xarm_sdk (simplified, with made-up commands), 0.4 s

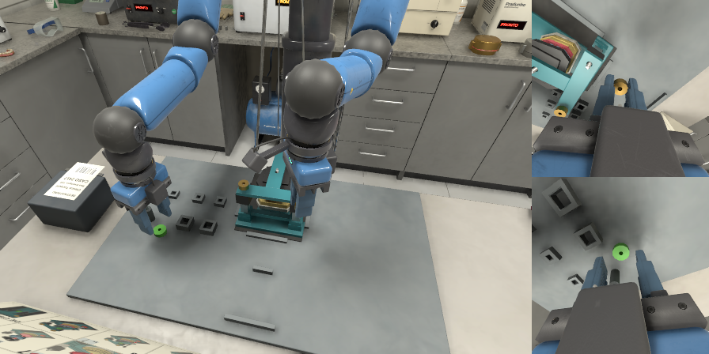R 606 -224 942, -1 0 -100, 96 -27 -1, 44. L 581 72 1029, 1 0 -100, 90 43 0, 20. Base. Camera 958 93 1445, -71 -16 -68, -21 98 -1
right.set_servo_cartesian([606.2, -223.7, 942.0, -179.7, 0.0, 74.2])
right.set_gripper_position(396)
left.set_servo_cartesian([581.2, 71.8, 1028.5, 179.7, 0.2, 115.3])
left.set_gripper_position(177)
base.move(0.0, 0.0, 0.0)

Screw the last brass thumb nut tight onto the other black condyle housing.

right.set_servo_cartesian([605.7, -223.6, 936.0, -180.0, 0.2, 74.2])
left.set_servo_cartesian([529.2, 65.0, 1025.6, 179.9, -0.1, 145.7])
left.set_gripper_position(103)
base.move(0.2, 0.0, 0.0)
